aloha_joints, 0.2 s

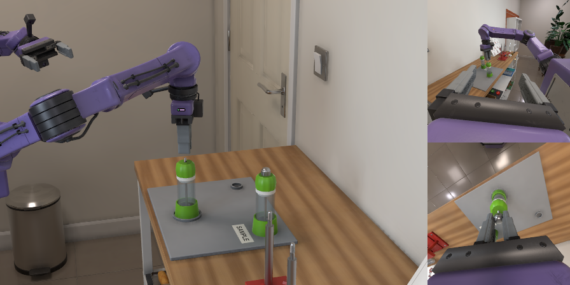R joints 148 59 42 88 75 119 -168, 500 -407 1077, 0 0 -100, 57 82 0, 21. L joints 160 80 47 140 8 -32 115, 338 58 1221, 13 -99 -7, -97 -12 -21, 94. Torso joints 691. Camera -171 -1675 1630, 48 80 -35, 86 -51 -1
[2.799, 1.395, 0.821, 2.442, 0.133, -0.563, 2.010, 1.00, 2.580, 1.030, 0.737, 1.530, 1.315, 2.076, -2.925, 0.22, 0.691]

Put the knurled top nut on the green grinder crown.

[2.800, 1.396, 0.821, 2.442, 0.132, -0.563, 2.011, 1.00, 2.568, 1.043, 0.735, 1.548, 1.318, 2.050, -2.968, 0.00, 0.691]
